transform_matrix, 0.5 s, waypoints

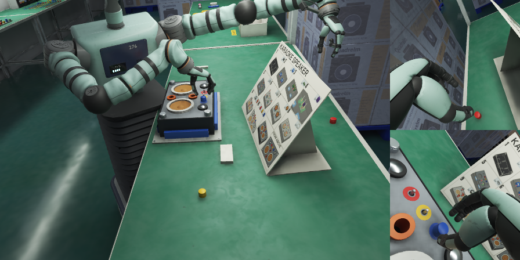R 389 201 124, 0 1 -100, 26 97 1, 34, tips 13 16 104, 18 63 105, 4 63 105. L 627 550 255, 0 -26 -97, -100 0 0, 25, tips 13 -13 104, 13 -66 105, 5 -36 62. Base. Camera 1296 -245 612, -77 34 -54, 45 89 -9
right matrix: -0.966 0.260 0.000 0.389 0.260 0.965 0.012 0.201 0.003 0.012 -1.000 0.124; gripper: 0.034; thumb: 0.013 0.016 0.104; index: 0.018 0.063 0.105; middle: 0.004 0.063 0.105
left matrix: 0.003 -1.000 0.001 0.627 -0.965 -0.004 -0.261 0.550 0.261 0.000 -0.965 0.255; gripper: 0.025; thumb: 0.013 -0.013 0.104; index: 0.013 -0.066 0.105; middle: 0.005 -0.036 0.062
base: 0.000 0.000 0.000

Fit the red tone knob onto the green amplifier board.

right matrix: -0.966 0.260 0.000 0.388 0.260 0.965 0.011 0.201 0.002 0.011 -1.000 0.124; thumb: 0.013 0.016 0.105
left matrix: 0.574 -0.769 0.282 0.586 -0.692 -0.639 -0.336 0.643 0.439 -0.002 -0.899 0.168; index: 0.013 -0.065 0.105; middle: 0.005 -0.037 0.063
